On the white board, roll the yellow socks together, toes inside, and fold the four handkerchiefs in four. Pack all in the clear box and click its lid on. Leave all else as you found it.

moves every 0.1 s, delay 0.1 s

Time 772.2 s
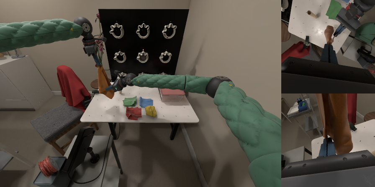C537 R435604413411544513515500599002e602565360 L430559419509599511523509403002e341515318 E502536

hold
hold
R502499499500500497500 L500499499500492500500
R503499500500500494500 L499500501499484499500
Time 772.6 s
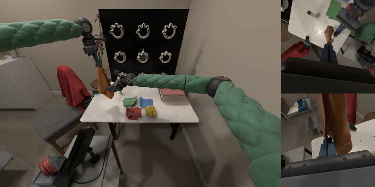C537 R436604413412545513515500599002e602564360 L430559419509599511526509404002e341515318 E502536

R504499502500500493500 L496502503499480499500
R505500503499500493500 L495503505499480499500e506499507
R506499504499499493500 L494505506499480499500
R507499505499499492500 L493505507499480499500
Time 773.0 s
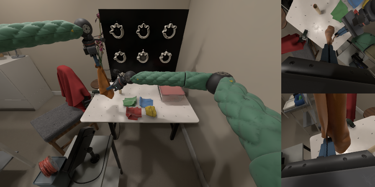C537 R437604415416554512514500599002e600559361 L428561421507599512552507415002e342514318 E502536

R507500505499499492500 L491506508499480499500
R507499505499500492500 L491506508499480499500
R507499505500500493500 L492506507499480500500
R508498506500499493500 L493506506499480500500
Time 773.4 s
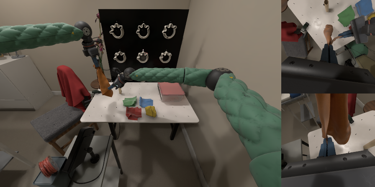C537 R440605417423563511513499599002e598554362 L423565425505599512574504433002e342515319 E502536

R508498506499499493500 L493505506499480499500e507500508
R508497505499499492500 L493505505500480499500
R508497504500499492500 L493503505500480499500
R508495504500500492500 L493504505499480499500
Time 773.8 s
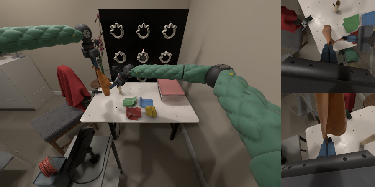C537 R443605420430571509512499599002e596549362 L420568428503599512592502460002e342515319 E502536

R508495504499500493500 L493504505499480499500
R508494504499499493500 L493505505499480500500
R509494505499499492500 L493505505499480499500
R508493506500499492500 L494504504499480499500
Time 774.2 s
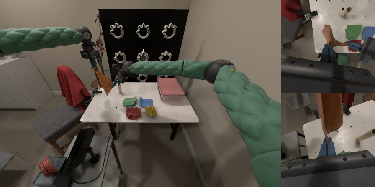C537 R446603422437577508511499599002e594544362 L417570430501599511599501483002e343515320 E502536

R506493505500499493500 L493504504499480499500e507502509
R505493505499500493500 L493504504499480499500e508500509
R504492505499500493500 L493504504499480499500
R504492505499499492500 L493504504499480500500
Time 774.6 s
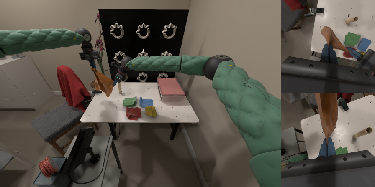C537 R448601425446584506510499600002e590539363 L413573433500600509599499516002e344515320 E502536

R504492506500499492500 L492504504499480500500
R503491506500499492500 L492504504499480499500
R503491506500499493500 L492504503499480499500
R503490505499500493500e479493502 L492504503499480499500
